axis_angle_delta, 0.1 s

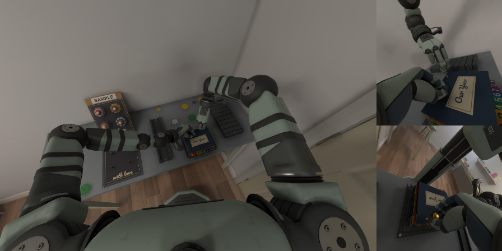R 493 -125 86, -1 1 -100, -90 44 1, 10, tips 11 27 104, 20 49 105, 5 51 105, -8 36 47. L 454 -65 64, -2 -59 -81, -84 45 -31, 0, tips 13 -35 104, 20 -42 105, 5 -41 104, -9 -35 51. Base. Head -6 57. Camera 123 -7 684, 53 -5 -84, -10 -99 0

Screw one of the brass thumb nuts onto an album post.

right position: 0.0 0.0 -0.1; rotation: -0.18 0.12 -0.98 0.2; gripper: 0.0; thumb: 0.3 1.5 -0.5; index: -0.1 -0.8 -0.3; middle: 0.0 -0.7 -0.4; ring: 0.0 0.0 0.0
left position: -0.1 0.1 -0.6; rotation: 0.88 0.47 0.01 0.6; gripper: 0.0; thumb: 0.0 -0.3 -0.1; index: -0.1 0.2 -0.1; middle: 0.0 0.1 0.0; ring: 0.0 0.0 0.0
base: 0.0 0.0 0.0
